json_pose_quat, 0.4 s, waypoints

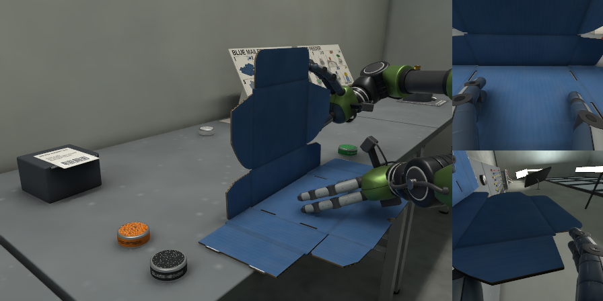R 632 -180 175, 33 93 17, -6 -16 99, 126, tips 0 -73 146, 12 74 147, -12 74 147. L 520 -75 18, 90 0 -43, -3 -100 -6, 126, tips 0 76 145, 12 -74 147, -12 -74 147. Base. Camera 239 573 317, 61 -73 -30, -77 -64 1
{"right": {"position": [0.632, -0.180, 0.175], "rotation": [0.133, 0.108, 0.634, 0.754], "gripper": 0.126, "thumb": [0.000, -0.073, 0.146], "index": [0.012, 0.074, 0.147], "middle": [-0.012, 0.074, 0.147]}, "left": {"position": [0.520, -0.075, 0.018], "rotation": [0.018, -0.846, 0.031, -0.531], "gripper": 0.126, "thumb": [0.000, 0.076, 0.145], "index": [0.012, -0.074, 0.147], "middle": [-0.012, -0.074, 0.147]}, "base": [0.000, 0.000, 0.000]}

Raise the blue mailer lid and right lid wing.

{"right": {"position": [0.582, -0.162, 0.157], "rotation": [0.085, 0.094, 0.737, 0.664], "thumb": [0.000, -0.072, 0.147]}, "left": {"position": [0.516, -0.075, 0.006], "rotation": [0.020, -0.851, 0.037, -0.523], "thumb": [0.000, 0.078, 0.144], "middle": [-0.012, -0.066, 0.149]}, "base": [0.000, 0.000, -0.001]}
